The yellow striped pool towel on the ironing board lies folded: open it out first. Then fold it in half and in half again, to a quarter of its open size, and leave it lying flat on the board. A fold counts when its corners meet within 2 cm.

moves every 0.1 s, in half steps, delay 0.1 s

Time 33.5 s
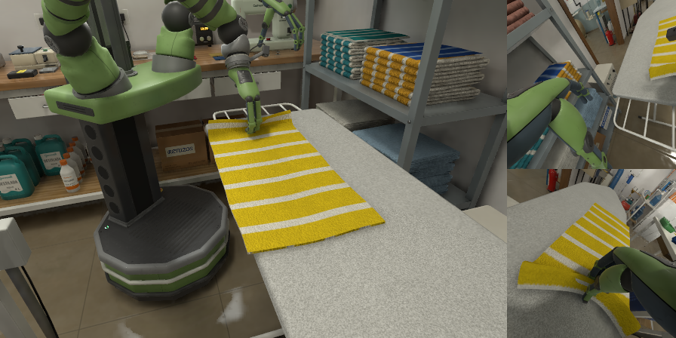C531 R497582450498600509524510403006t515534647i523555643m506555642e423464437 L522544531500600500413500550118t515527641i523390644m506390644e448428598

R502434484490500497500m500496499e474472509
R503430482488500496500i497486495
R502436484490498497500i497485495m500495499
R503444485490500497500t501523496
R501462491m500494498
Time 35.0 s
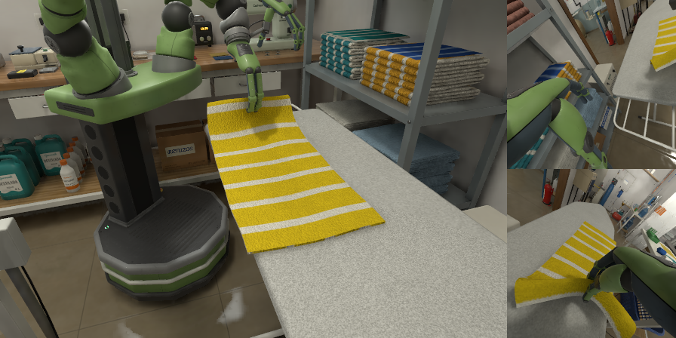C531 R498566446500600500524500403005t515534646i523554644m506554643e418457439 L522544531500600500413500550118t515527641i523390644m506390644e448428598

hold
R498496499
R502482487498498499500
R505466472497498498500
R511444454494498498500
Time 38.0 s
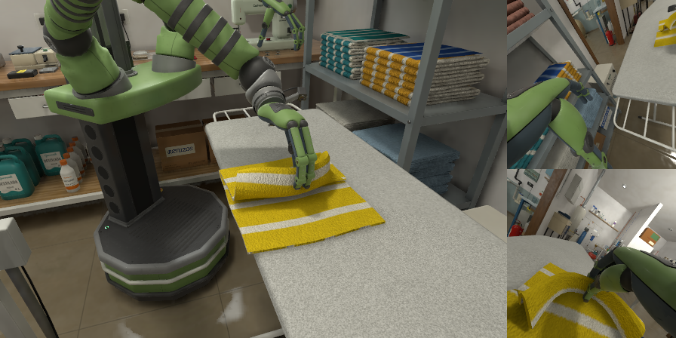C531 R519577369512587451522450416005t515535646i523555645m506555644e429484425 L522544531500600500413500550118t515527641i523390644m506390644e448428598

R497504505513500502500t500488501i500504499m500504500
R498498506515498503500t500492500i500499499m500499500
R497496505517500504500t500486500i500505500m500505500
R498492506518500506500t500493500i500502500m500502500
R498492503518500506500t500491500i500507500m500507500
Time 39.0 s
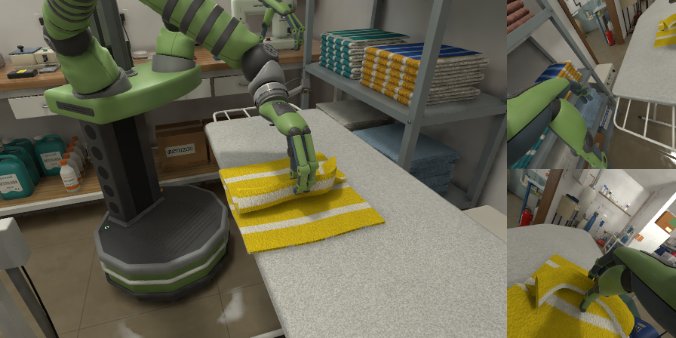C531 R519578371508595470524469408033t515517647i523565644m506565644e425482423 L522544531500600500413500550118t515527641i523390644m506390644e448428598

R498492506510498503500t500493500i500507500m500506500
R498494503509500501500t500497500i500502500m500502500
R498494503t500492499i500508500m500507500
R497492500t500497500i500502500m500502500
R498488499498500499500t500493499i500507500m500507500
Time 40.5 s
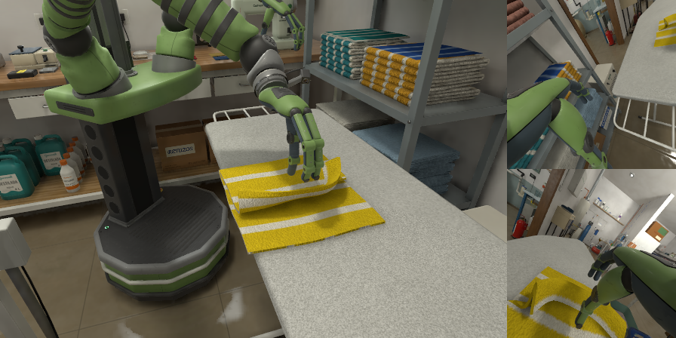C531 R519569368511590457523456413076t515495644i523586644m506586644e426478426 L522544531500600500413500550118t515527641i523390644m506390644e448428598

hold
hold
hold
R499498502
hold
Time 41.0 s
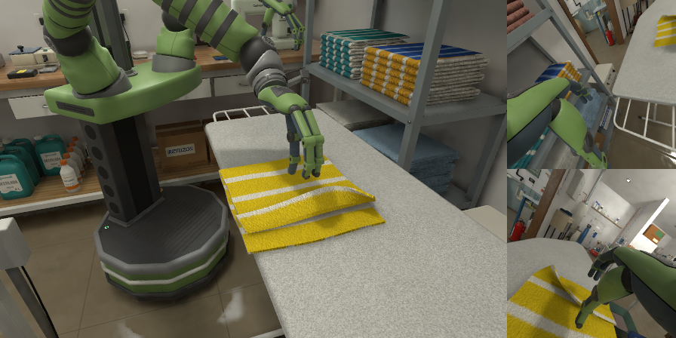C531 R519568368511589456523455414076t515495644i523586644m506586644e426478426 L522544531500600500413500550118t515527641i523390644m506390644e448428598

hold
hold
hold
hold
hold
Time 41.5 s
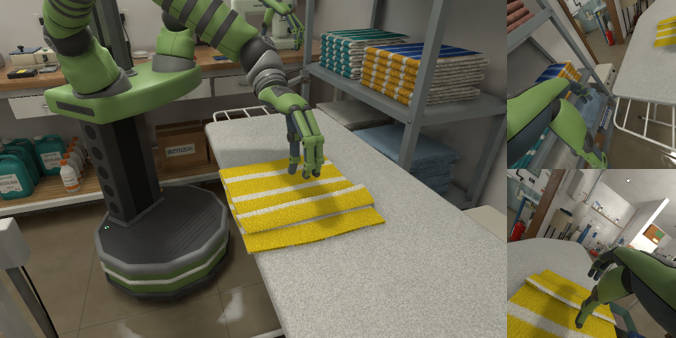C531 R519568368511589456523455414076t515495644i523586644m506586644e426478426 L522544531500600500413500550118t515527641i523390644m506390644e448428598

R500506497485500497500t500502501i500498500m500498500
R502514494470502494500m500499500
R504524491454502489500t500507502i500495500m500497499
R505528489446504486500t500501500i500499500m500499500
R506526487449502486500t500505501i500496500m500497500
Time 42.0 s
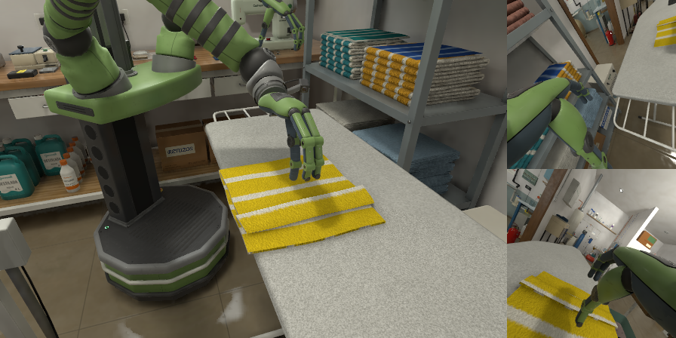C531 R520571366514581443520441422069t515499645i523583644m506584644e431483427 L522544531500600500413500550118t515527641i523390644m506390644e448428598

R506522485456502489500t500498499i500501500m500499500
R506512477471500492500m500500499e528554498
R508504471483500496500m500501500
R507494466
R507486466
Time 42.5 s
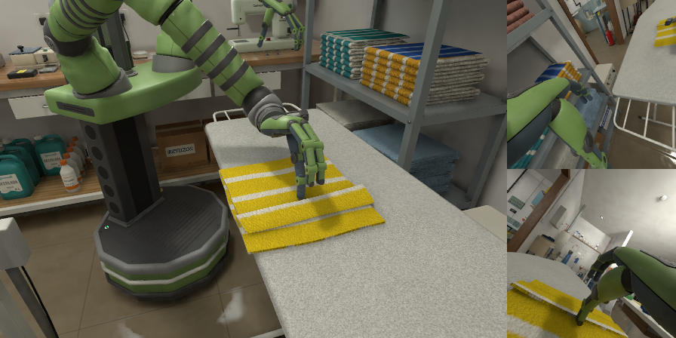C531 R522573361518565426515424437070t515498645i523583644m506583643e437493428 L522544531500600500413500550118t515527641i523390644m506390644e448428598

R506478467
R505472469
R506472467
R505474465
R506480460
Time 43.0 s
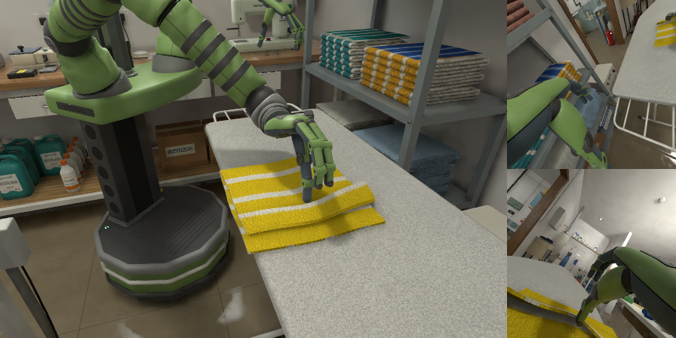C531 R523569354518564425515423438071t515498644i523583644m506584644e436492427 L522544531500600500413500550118t515527641i523390644m506390644e448428598

R507486456
R508494454
R510496455
R509482463
R506468470
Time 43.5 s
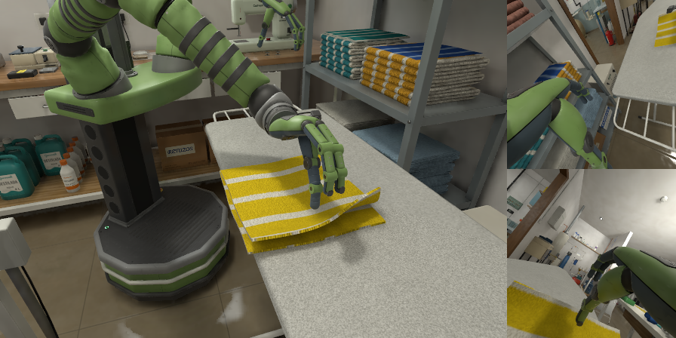C531 R525567346518564426515423437070t515498645i523583644m506584644e436495426 L522544531500600500413500550118t515527641i523390644m506390644e448428598

R503458482
R501456488
R501464496
hold
hold
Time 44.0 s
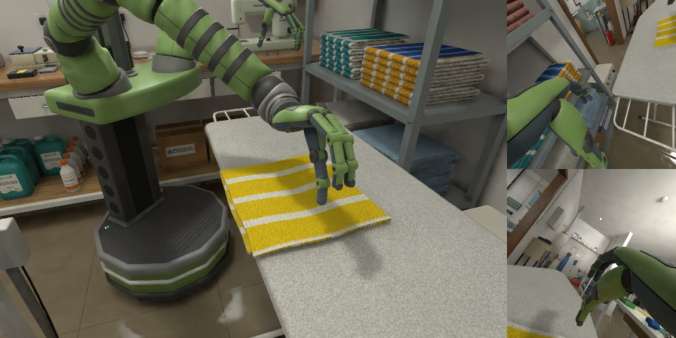C531 R526560342518564425515423438070t515498645i523583644m506584644e434492426 L522544531500600500413500550118t515527641i523390644m506390644e448428598

hold
hold
R487494508507490505500t500503501i500497500m500497500
R476494517513480509500t500502501i500499500m500499500
R460490525521466515500t500507502i500495500m500498500
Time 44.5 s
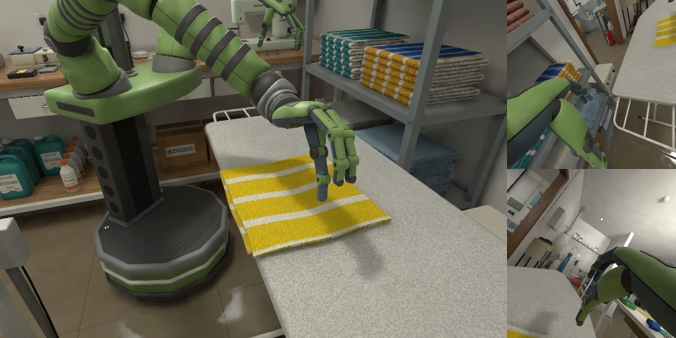C531 R525560343520566428519425436067t515500645i523582644m506582644e432489425 L522544531500600500413500550118t515527641i523390644m506390644e448428598

R451490534528458520500t500503500m500497500
R445490537531452522500t500503500m500498499
R444490541533450523500t500499499i500499500m500498500
R442490540534448524500m500499500
R442490540534448524500
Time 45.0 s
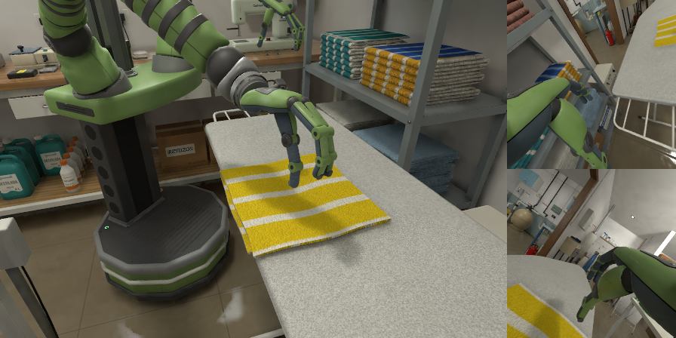C531 R516559350528582449549443434061t515503645i523578644m506579644e414473422 L522544531500600500413500550118t515527641i523390644m506390644e448428598

R443490538534448524500
R445492537534448524500
R446494531534448524500e444468499
R448498525533450523500t500503500i500497500m500497500
R457500516524456512500t500505501i500495500m500495500
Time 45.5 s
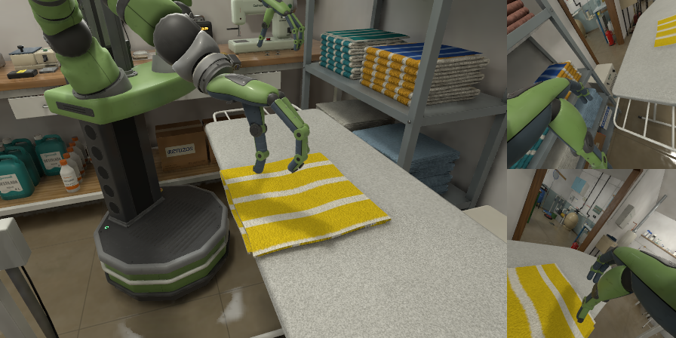C531 R506559358525594478578467446060t515503645i523578644m506578644e401464422 L522544531500600500413500550118t515527641i523390644m506390644e448428598

R466502510512466501500t500501500i500499500m500499500
R472502505503474490500t500505501i500497499m500498500
R476502503499478484500t500502500i500499500m500498500
R476502500497478480500t500504501i500497500m500498500
R475504497496476478500t499500500i500500501
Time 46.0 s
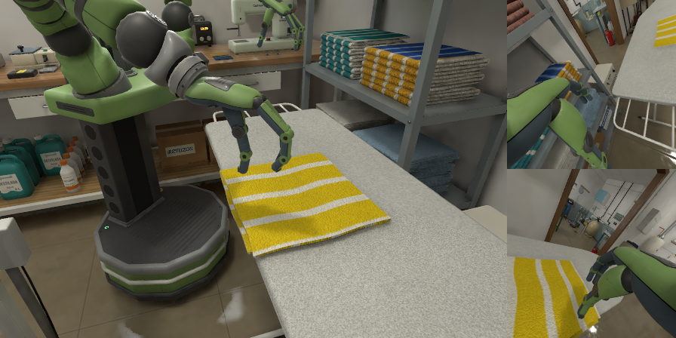C531 R500561360532594488586466461050t515509646i523574644m506574644e385471412 L522544531500600500413500550118t515527641i523390644m506390644e448428598

R471504492494472474500
R466506488492470470500e383628434
R461508482491464464500
R456512479490460459500
R454520475489456453500e421644463
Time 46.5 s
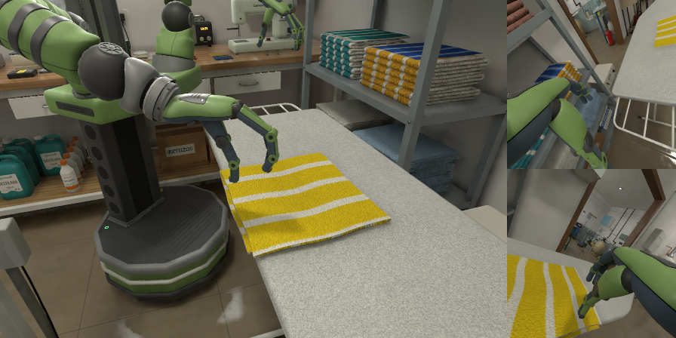C531 R495563358551586493584449481050t515509646i523574644m506574644e364494399 L522544531500600500413500550118t515527641i523390644m506390644e448428598

R457526477488458455500e451620475
R467540481491466464500e483592483
R476548488493478475500e501562488
R485552494496488488500e511544491
R493544500e512530494
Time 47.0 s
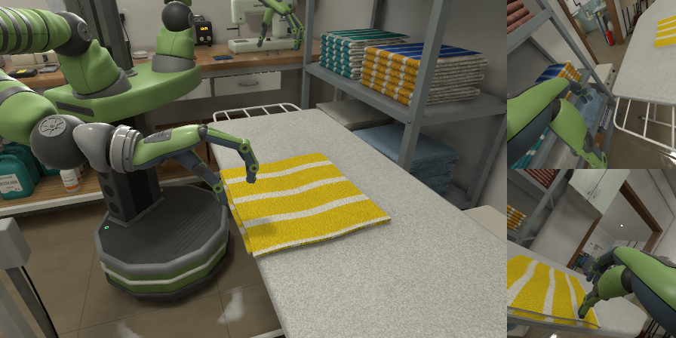C531 R490570355569572501572431501050t515509646i523574644m506574644e358512396 L522544531500600500413500550118t515527641i523390644m506390644e448428598

Re511518495
R500512503
R500504503
hold
hold
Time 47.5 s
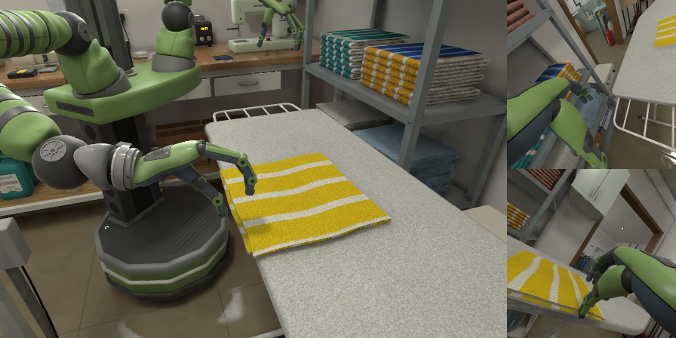C531 R490574354569572502572431502050t515509646i523574644m506574644e359514395 L522544531500600500413500550118t515527641i523390644m506390644e448428597

hold
hold
hold
R499496504
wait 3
R504510505
R507522507
R507534507
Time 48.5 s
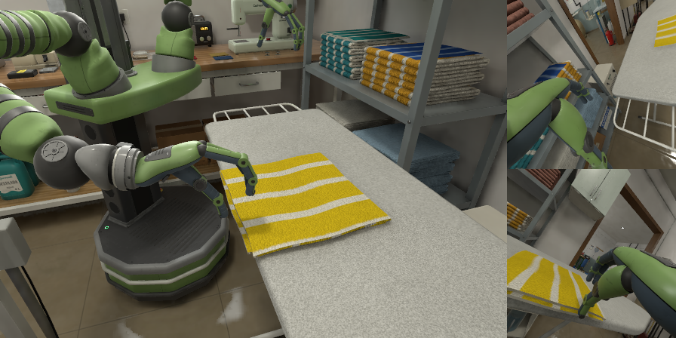C531 R491575355569572502572431502050t515509646i523574644m506574644e360515395 L522544531500600500413500550118t515527641i523390644m506390644e448428597

R505538506
R507536505
R511532505
R517526507
R521518508
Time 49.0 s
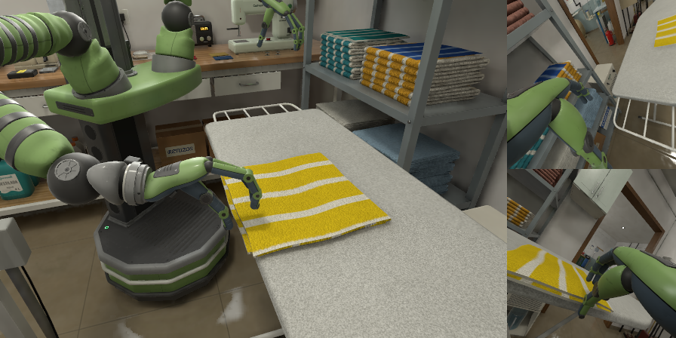C531 R493582356569572502572431502050t515509646i523574644m506574644e362520394 L522544531500600500413500550118t515527641i523390644m506390644e448428597

R521508508
R519498508i500499499
R513488506t500503500i500496499m500499500
R504480505t500501500i500497500m500498500
R499476504t500502500i500498500m500499500
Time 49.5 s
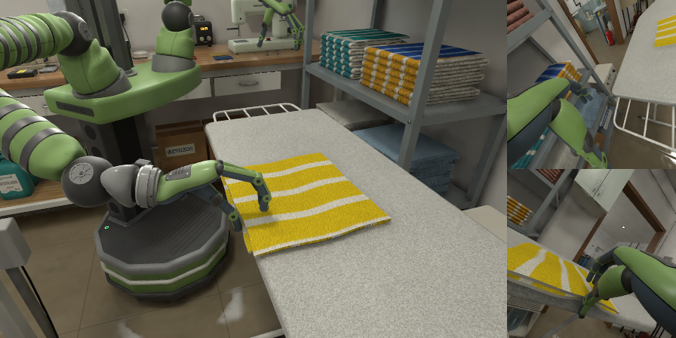C531 R496583357569572502572431502047t515510646i523571644m506573644e364521394 L522544531500600500413500550118t515527641i523390644m506390644e448428597

R496474502t501507501i500496499m500497499
R496474502t500504500i500497500m500496500e494490501
R498476503t500504500i500496500m500496500
R504480505t500498500i500497501m500496501
R508484506i500496500m500496500
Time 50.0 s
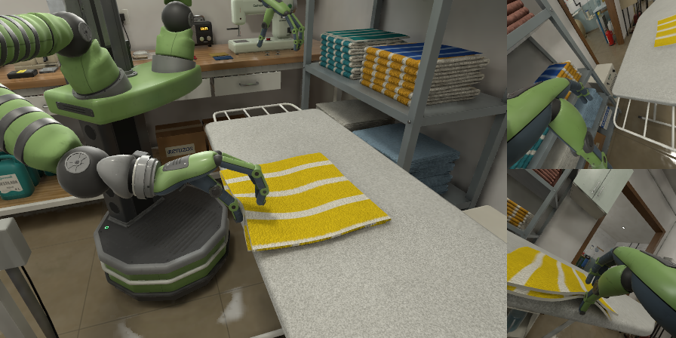C531 R495578357569572502572431502038t515514647i523566644m506568643e363518395 L522544531500600500413500550118t515527641i523390644m506390644e448428598

R511490508t500497500i500495500m500495500
R513494509i500495500m500495500
R513496509i500495500m500495500
R511498508i500495500m500495500
R508500506i500495500m500495500
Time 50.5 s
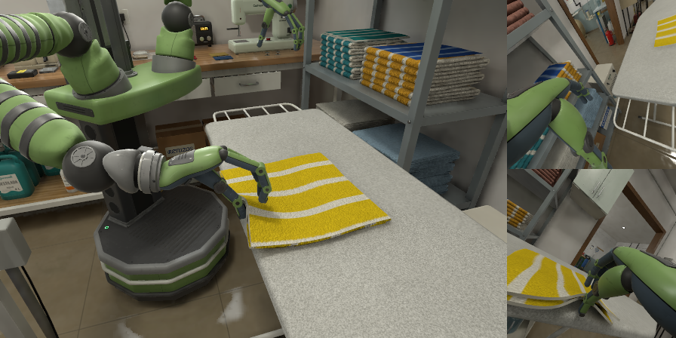C531 R498578358569572502572431502033t515511647i523559644m506560644e365518394 L522544531500600500413500550118t515527641i523390644m506390644e448428598

R504502505i500495500m500495500
R502502504i500495500m500495500
R499502504i500495500m500495500
R498502503i500495500m500495500
R493502503i500495500m500495500
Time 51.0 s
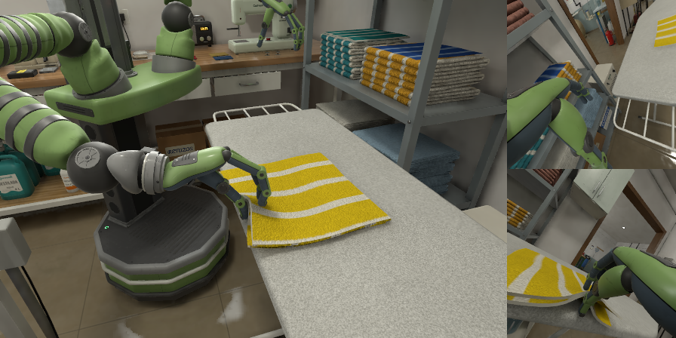C531 R498578358569572502572431502026t515511646i523551644m506553644e365519394 L522544531500600500413500550118t515527641i523390644m506390644e448428598

Ri500495500m500495500
R496498502i500494500m500495500
R507488505i500494500m500495500
R515476506500500503500i500494500m500495500
R523462509i499495499m500495500
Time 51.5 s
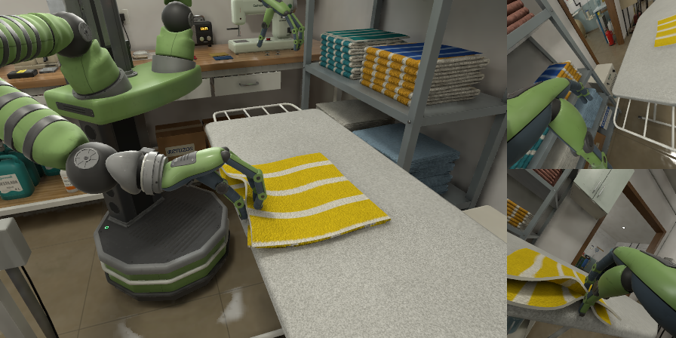C531 R499578358569572502572431502019t515511646i524544645m506545644e365518394 L522544531500600500413500550118t515527641i523390644m506390644e448428598

R527456510499500504500t500503500i499497498m500499499
R529454511499500504500t500510501i498494497m500498498
R527456510499500504500t501516501i497491495m500497497
R519468508t501517501i497490495m500495497
Rt501516501m500494498
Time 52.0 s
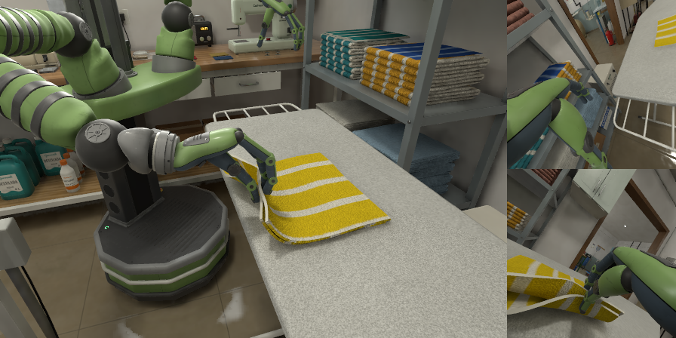C531 R504570360567574502574433502010t515516647i523540643m506543642e370511395 L522544531500600500413500550118t515527641i523390644m506390644e448428598

hold
R502494504t501516500
hold
hold
Rt500517501m499494498
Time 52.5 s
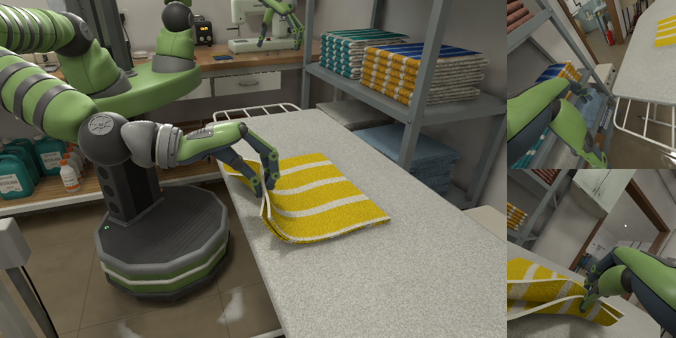C531 R504569360567574502574433502009t515517647i523540643m506542643e370510395 L522544531500600500413500550118t515527641i523390644m506390644e448428598

hold
hold
hold
Rm500495497
R504490505500500503500
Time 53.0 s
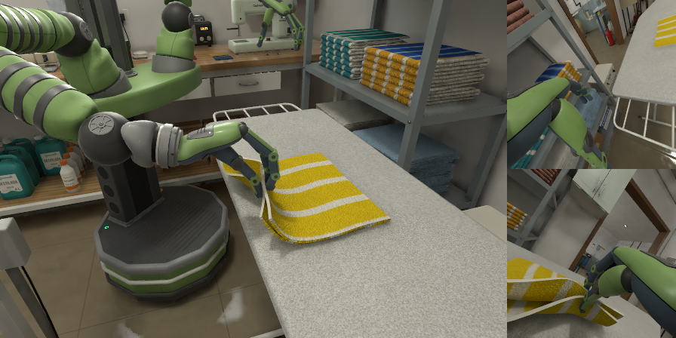C531 R504569360567574502574433502008t515517647i523540643m506541644e370510395 L522544531500600500413500550118t515527641i523390644m506390644e448428598

R516476509500500507500e518472506
R533462516500500514500e544444511
R554452521498500523500e573418522
R569450524499500529500e603402534
R582452526498500533500
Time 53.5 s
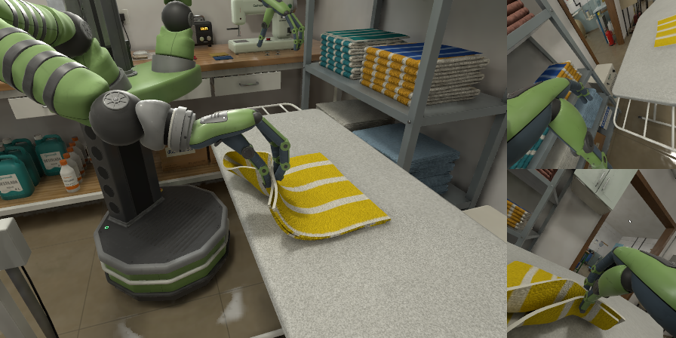C531 R511564363559581502581441502009t515517647i523540643m506541643e379499398 L522544531500600500413500550118t515527641i523390644m506390644e448428597

R586460524497500535500
R588470525497500535500e656420571
R589482524497502535500e660442579
R586496524498502533500e662464583
R580506522498502533500e653490582
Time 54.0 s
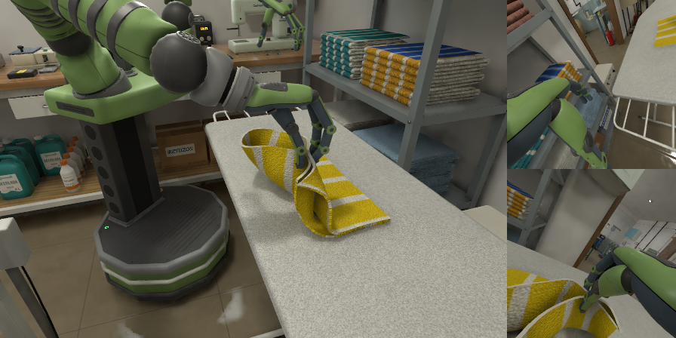C531 R527561367539592502592461502009t515517647i523540643m506541643e408485411 L522544531500600500413500550118t515527641i523390644m506390644e448428598

R574516520498500530500e642514576
R563520518498500528500t501517500e622532567
R552526517497500522500e601540555
R540528516497500518500e580544542
R532532513498500516500
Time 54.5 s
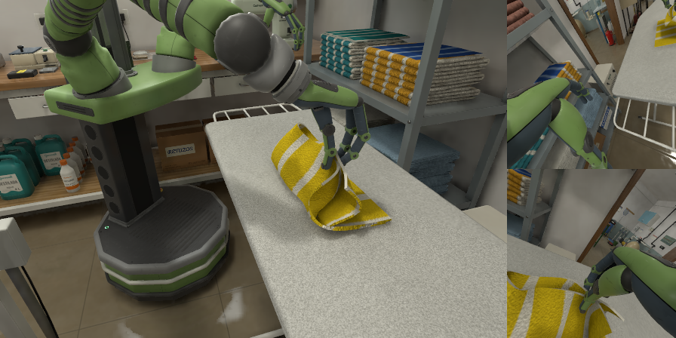C531 R538566370522597501597478503009t515516647i523540643m506541643e431490424 L522544531500600500413500550118t515527641i523390644m506390644e448428598

R527534510498500513500
R523536509499500512500
R519530508500500510500t501517500i497493496m500496498
R513520506t500514500i499501498m500503499
Rt500510500i501511500m500512500
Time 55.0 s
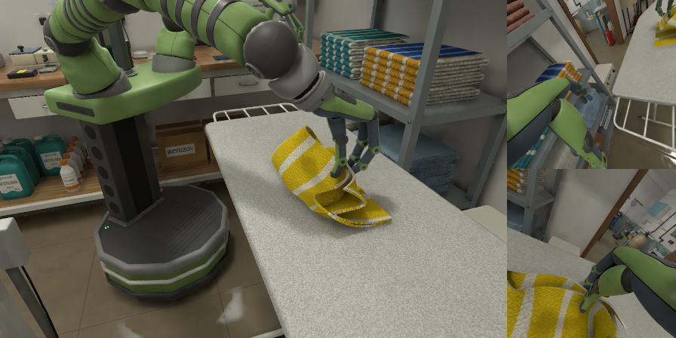C531 R542571371514599501599486503010t515518647i523543644m506543644e439498427 L522544531500600500413500550118t515527641i523390644m506390644e448428598

Rt500507500i501514500m500513500
Rt500506500i499510499m500511500
R497504500t500505500i498506498m499507499
R497502500t501501500i497505498m499507499
Rt501500500i498504499
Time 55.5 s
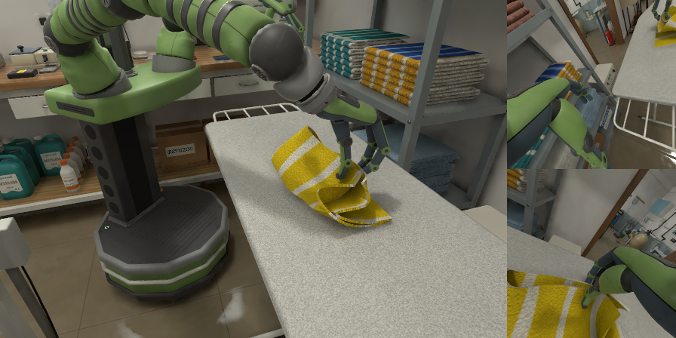C531 R542572372513599501599487503021t514525646i523561644m506561644e440500427 L522544531500600500413500550118t515527641i523390644m506390644e448428598

Rt501496500i498505499m500506499
Rt501495500i499503499
R497496500t501491500i500505499m500506499
R497494500t501491500m500502500
R497490500t500489500i501504501m500502501
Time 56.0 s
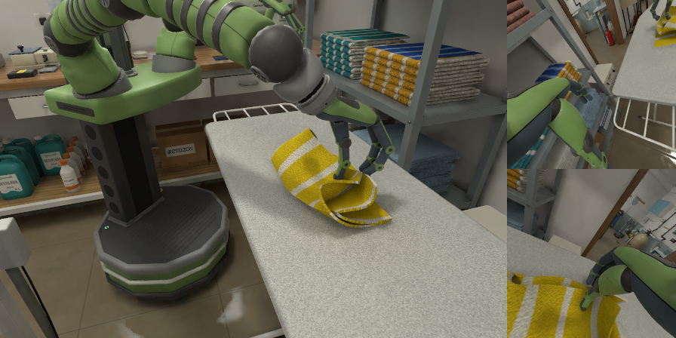C531 R543572372514599501599486503037t515517647i522568642m506569643e439500427 L522544531500600500413500550118t515527641i523390644m506390644e448428598

R496486502t500494500i501501501
R494482501t499496499i501503501m500503500
R492474501
R490466500t500498499i501504500m500504500
R486458500t500497500
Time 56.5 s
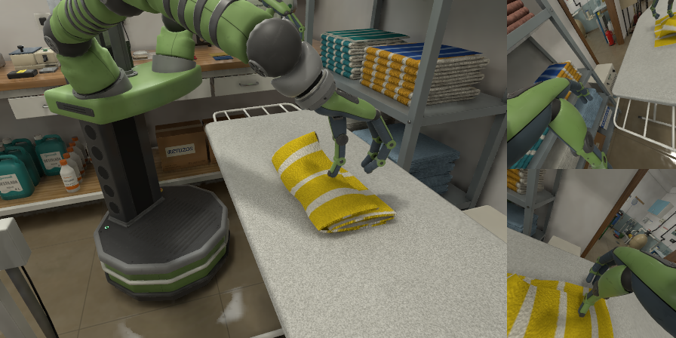C531 R542569371514599501599486503046t515511646i523572644m506572643e439497428 L522544531500600500413500550118t515527641i523390644m506390644e448428598

R482452497
R478448497
R480454498
R484468498
hold
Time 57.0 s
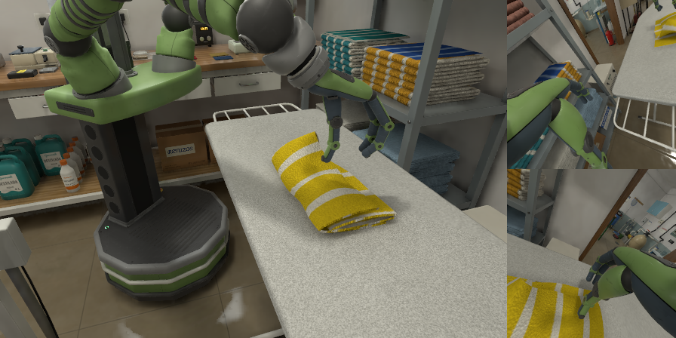C531 R538561371514599501599486503051t515508646i523574643m506573644e436491428 L522544531500600500413500550118t515527641i523390644m506390644e448428598

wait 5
R497498500
hold
hold
R491496516499504502500t500505500i500496500m500495500
R482492532499508504500t500510500i500490500m500490500
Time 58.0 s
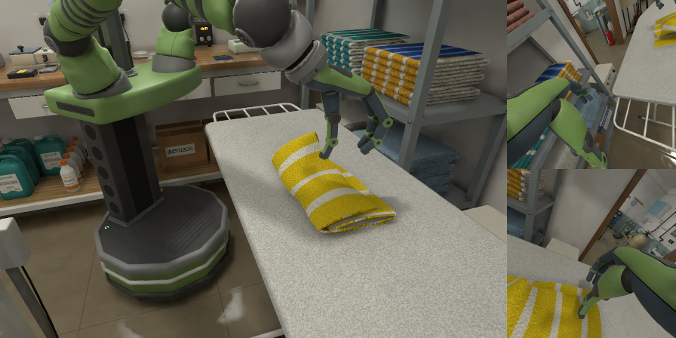C531 R538560370514599501599486502049t515509646i523573643m506572644e436490428 L522544531500600500413500550118t515527641i523390644m506390644e448428598

R471488555500514510500t500503500i499499500m500499500
R459484572501518513500t500508501i499495499m500497499
R451484590501522516500t500503500i500497500m500497500
R445482598500524517500t500504501i500498500m500498500e490390591
R446490597501522516500t500509500i500495499m500497499e492406590
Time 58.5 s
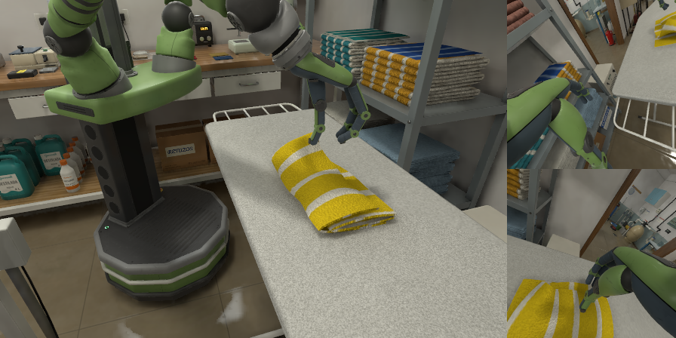C531 R530558384506600500599494491032t515519647i523565643m506565643e432470439 L522544531500600500413500550118t515527641i523390644m506390644e448428598

R450500587501520513500t500500499i500498500m500499500e492426577
R461520573t500503500i500498500
R476536561t500496500i500501501
R495548548t500497500i500500501
R512552538
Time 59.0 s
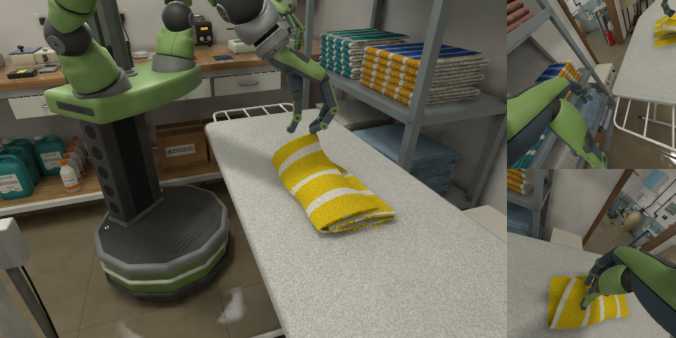C531 R523562398501600500598499482029t515520647i523564644m506564643e431460449 L522544531500600500413500550118t515527641i523390644m506390644e448428598

R519552528
R521548522
R518542520
R517538517
R514534518
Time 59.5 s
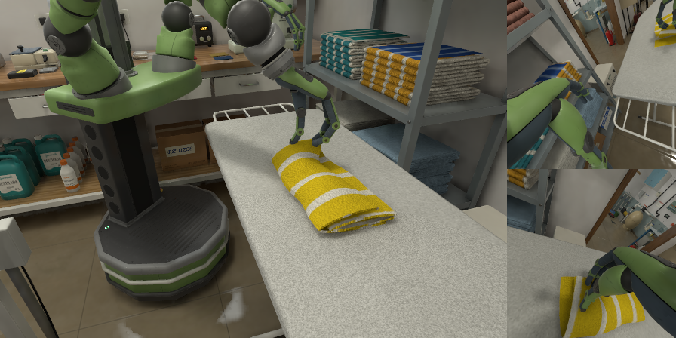C531 R527571402500600500598500482030t515519647i523563644m506564643e435465449 L522544531500600500413500550118t515527641i523390644m506390644e448428598

R512530514
R509526511500500500500
R507524510t500498500i500502500m501501500
R504510508t500497500
R501490506
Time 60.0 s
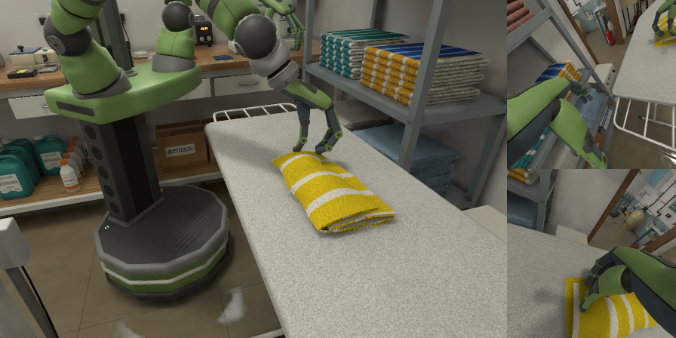C531 R529577404500600500598500482033t515517647i523565644m506565643e438468449 L522544531500600500413500550118t515527641i523390644m506390644e448428598

R500468503m500501500e494488508
R499452502e491482513
R498446499e491480516
R498448499e494482515
R498464499t500501500e497488510
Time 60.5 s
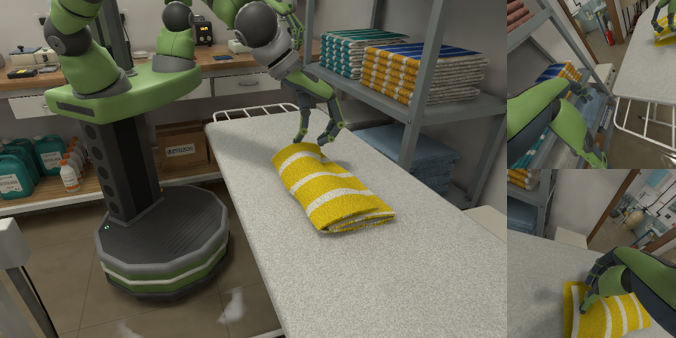C531 R529569405500600500598500482035t515515647i523565644m506565643e436464452 L522544531500600500413500550118t515527641i523390644m506390644e448428598

R497478500e498494506
Re500498503
hold
hold
hold
hold
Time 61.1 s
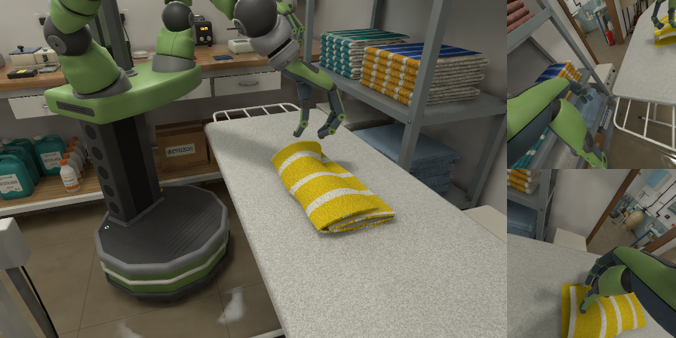C531 R529567404500600500598500482034t515516647i523565644m506566643e436463453 L522544531500600500413500550118t515527641i523390644m506390644e448428598

R502498484500508500500t500497500i500503500m500503500
R505498465500518503500t500492499i500509500m500508500
R510498438502532504500t500486499i500514500m500513500
R513498419501542506500t500487498i500513499m500513500
R517498400503552507500t500491499i500508500
R519498391503556507500e577596523
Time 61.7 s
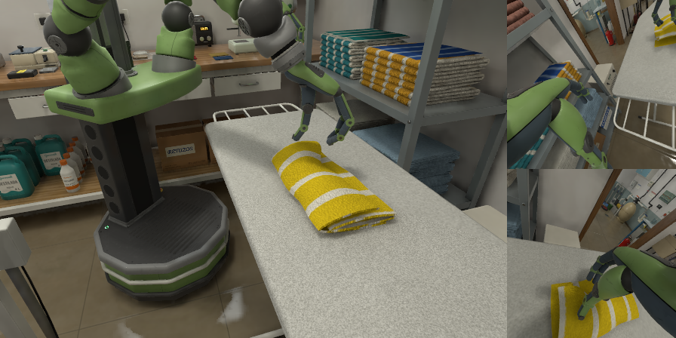C531 R531567395498600501594503466062t515503645i523580644m506580644e443470456 L522544531500600500413500550118t515527641i523390644m506390644e448428598

R518506398501548506500e572606512
R517516414500536503500
R516530433499522502500
R511540446
R507542463
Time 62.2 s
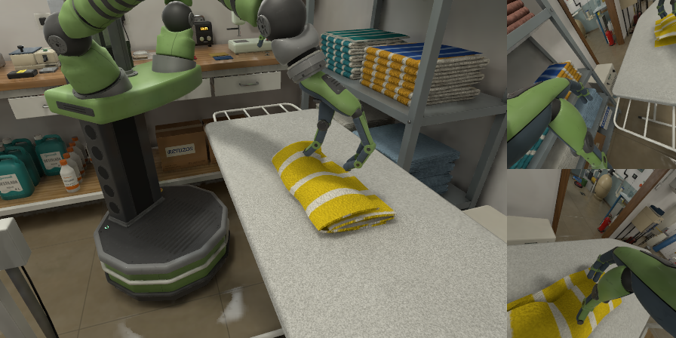C531 R535570377495600504581506442066t515500645i523582644m506582644e453488454 L522544531500600500413500550118t515527641i523390644m506390644e448428598

R503538478
R502532487
R503528492
R506518487
R509508484
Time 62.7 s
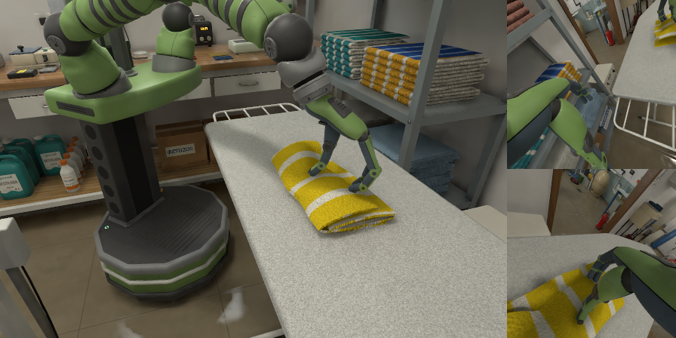C531 R536577372495600504580506441066t515500645i523582644m506581643e455495451 L522544531500600500413500550118t515527641i523390644m506390644e448428598

R512502479
R512500479
R510492483
R508482489m499501501
R503464492
